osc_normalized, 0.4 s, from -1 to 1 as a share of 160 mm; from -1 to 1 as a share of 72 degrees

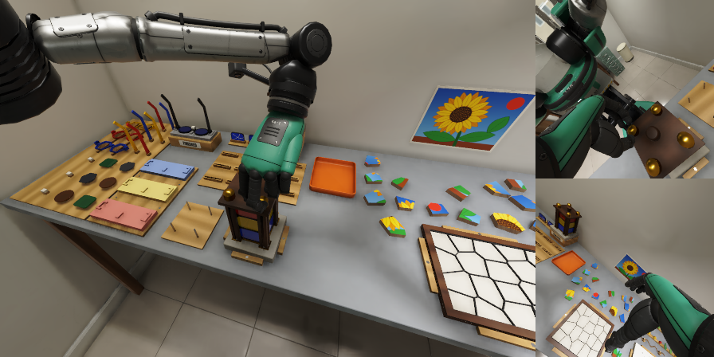R 408 -365 418, 1 0 -100, 100 -1 1, 96, tips 15 -12 123, 21 106 124, 4 106 125, -13 107 122, -28 104 102. L 405 64 193, 1 0 -100, 94 -33 1, 20, tips 15 -28 124, 25 -64 126, 6 -63 125, -10 -42 56, -22 -41 52. Base. Head 9 33. Camera 161 13 461, 72 13 -68, 15 -99 -3

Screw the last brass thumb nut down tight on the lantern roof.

[0.000, 0.000, 0.000, 0.000, 0.000, 0.000, -1.00, 0.000, 0.000, 0.000, 0.000, 0.000, 0.000, 0.000, 0.000, 0.000, 0.000, 0.000, 0.000, 0.000, 0.000, 0.000, 0.008, 0.005, 0.004, 0.000, -0.002, 0.697, 0.48, 0.000, 0.000, 0.000, -0.006, 0.000, 0.001, 0.000, -0.007, 0.006, 0.001, 0.008, 0.034, 0.000, -0.002, 0.018, 0.000, 0.000, 0.000, 0.000, 0.000]
